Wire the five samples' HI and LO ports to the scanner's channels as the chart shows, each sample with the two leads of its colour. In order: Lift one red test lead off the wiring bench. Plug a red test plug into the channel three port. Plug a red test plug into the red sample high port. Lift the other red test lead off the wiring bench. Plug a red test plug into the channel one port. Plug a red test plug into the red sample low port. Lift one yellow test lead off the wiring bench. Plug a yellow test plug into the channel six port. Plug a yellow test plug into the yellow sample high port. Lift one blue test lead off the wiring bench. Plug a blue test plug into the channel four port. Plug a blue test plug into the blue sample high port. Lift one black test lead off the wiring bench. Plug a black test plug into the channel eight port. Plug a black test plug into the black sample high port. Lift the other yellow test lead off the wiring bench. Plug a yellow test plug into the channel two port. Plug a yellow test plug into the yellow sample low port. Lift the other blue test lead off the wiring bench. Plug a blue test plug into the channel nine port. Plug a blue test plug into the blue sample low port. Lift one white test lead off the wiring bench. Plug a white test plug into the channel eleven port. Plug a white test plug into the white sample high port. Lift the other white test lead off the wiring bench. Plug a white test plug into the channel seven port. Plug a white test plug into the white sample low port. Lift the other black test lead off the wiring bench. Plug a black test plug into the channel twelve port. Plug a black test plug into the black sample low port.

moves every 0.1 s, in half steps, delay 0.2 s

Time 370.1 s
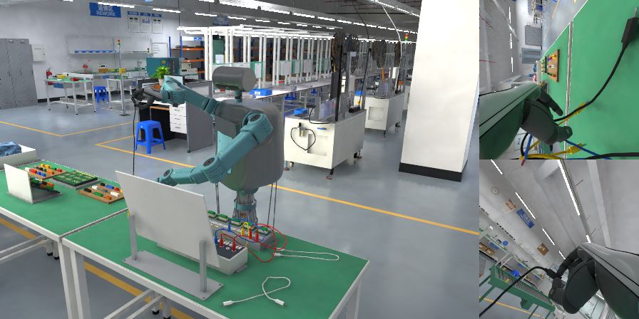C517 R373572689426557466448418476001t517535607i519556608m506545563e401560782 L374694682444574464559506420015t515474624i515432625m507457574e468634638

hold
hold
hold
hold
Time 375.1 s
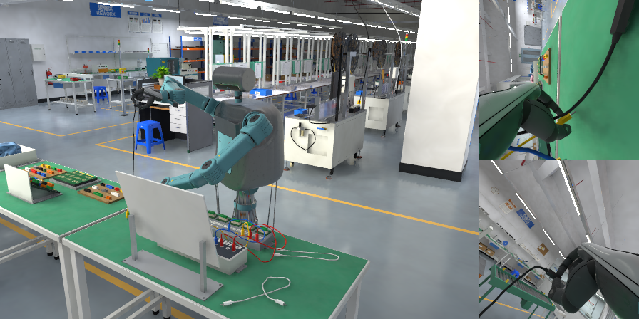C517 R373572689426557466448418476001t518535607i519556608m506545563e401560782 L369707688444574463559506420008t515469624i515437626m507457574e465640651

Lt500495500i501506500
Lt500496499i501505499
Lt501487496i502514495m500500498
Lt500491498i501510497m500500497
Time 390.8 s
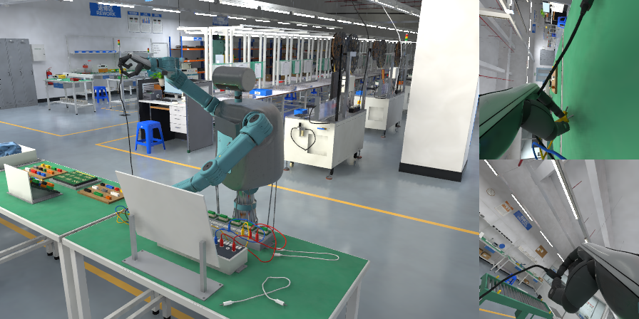C517 R365534677425557466448418476001t518535607i519556608m506545563e411548770 L367709687431571486540521411000t514465624i517445626m507455562e467641650

hold
hold
hold
hold
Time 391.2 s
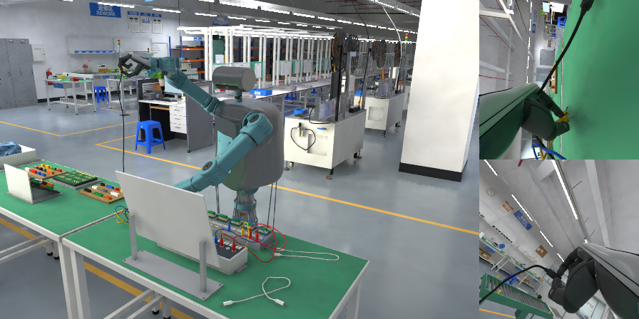C517 R365534677425557466448418476001t518535607i519556608m506545563e411548770 L367709687431571486540521411000t514465624i517445626m507455562e467641650

hold
Rt502519489i504483487
hold
hold
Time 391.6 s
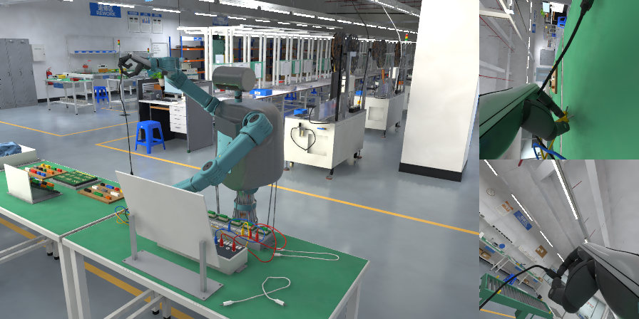C517 R365534677425557466448418476001t518535607i519556608m506545563e411548770 L367709687431571486540521411000t514465624i517445626m507455562e467641650

hold
hold
hold
hold
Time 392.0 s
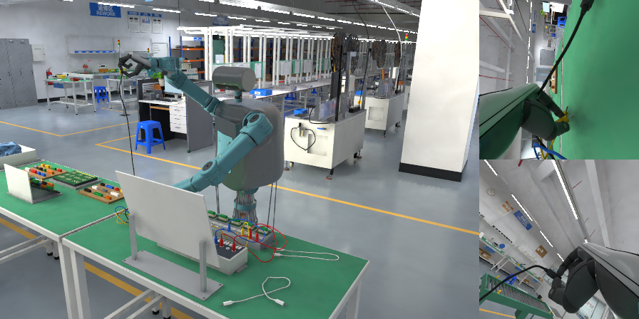C517 R365534677425557466448418476001t518535607i519556608m506545563e411548770 L367709687431571486540521411000t514465624i517445626m507455562e467641650

hold
hold
hold
hold
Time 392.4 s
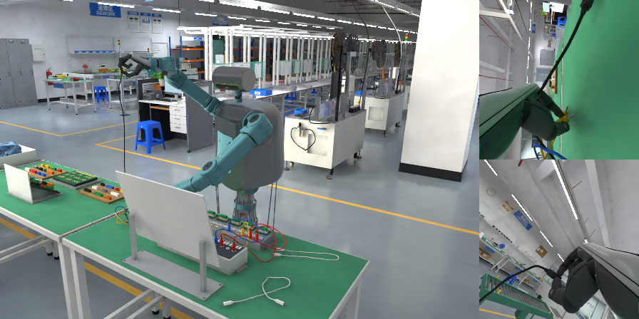C517 R365534677425557466448418476001t518535607i519556608m506545563e411548770 L367709687431571486540521411000t514465624i517445626m507455562e467641650

hold
hold
hold
hold
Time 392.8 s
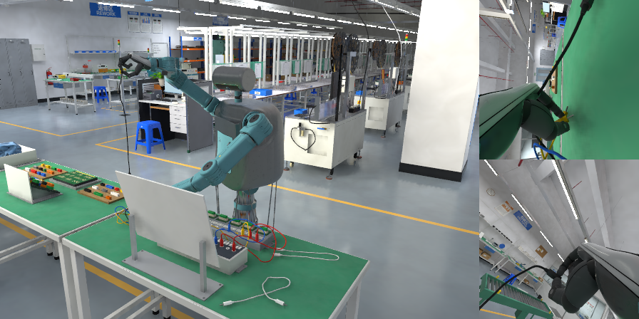C517 R365534677425557466448418476001t518535607i519556608m506545563e411548770 L367709687431571486540521411000t514465624i517445626m507455562e467641650

hold
hold
hold
hold
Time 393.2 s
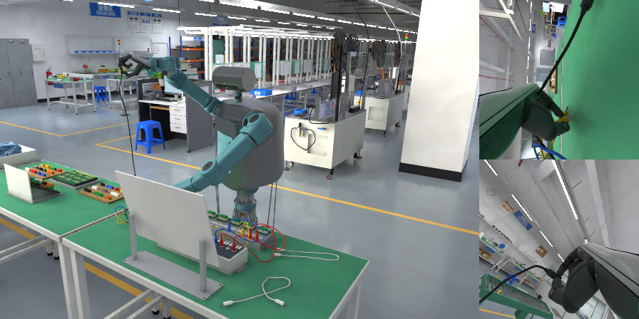C517 R365534677425557466448418476001t518535607i519556608m506545563e411548770 L367709687431571486540521411000t514465624i517445626m507455562e467641650

hold
hold
hold
hold
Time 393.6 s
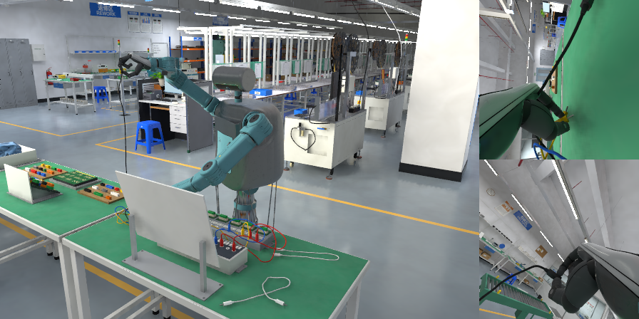C517 R365534677425557466448418476001t518535607i519556608m506545563e411548770 L367709687431571486540521411000t514465624i517445626m507455562e467641650

hold
hold
hold
hold
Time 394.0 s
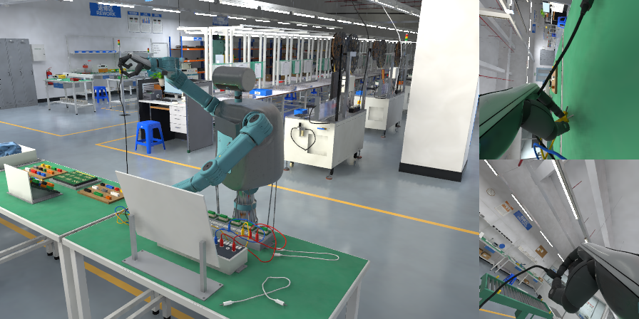C517 R365534677425557466448418476001t518535607i519556608m506545563e411548770 L367709687431571486540521411000t514465624i517445626m507455562e467641650

hold
hold
hold
hold
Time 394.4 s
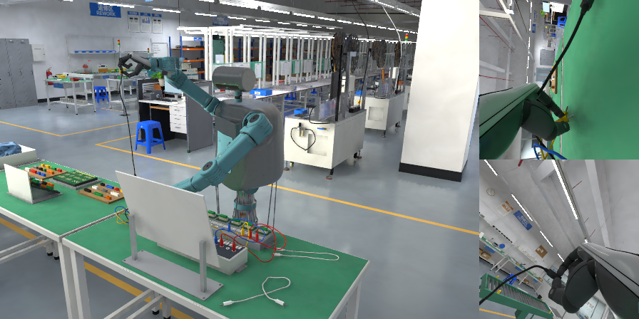C517 R365534677425557466448418476001t518535607i519556608m506545563e411548770 L367709687431571486540521411000t514465624i517445626m507455562e467641650

hold
hold
hold
hold
